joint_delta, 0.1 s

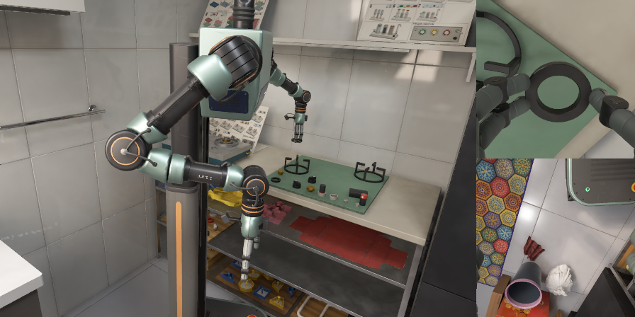R joints -52 19 135 12 -81 -76, 156 -277 867, 0 0 -100, 0 100 0, 126, tips 0 -75 146, 12 74 147, -12 74 147. L joints -27 78 54 97 -62 -122, 263 758 931, -1 1 -100, -16 99 1, 52, tips 0 39 145, 12 -30 146, -12 -30 146. Torso joints 837. Base. Camera 240 -1053 1446, -15 93 -34, 98 18 5

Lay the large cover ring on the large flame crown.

R499502500500502501500i500500500m500500500 L493503501509504498485t500479496i500516496m500516496 B456520552
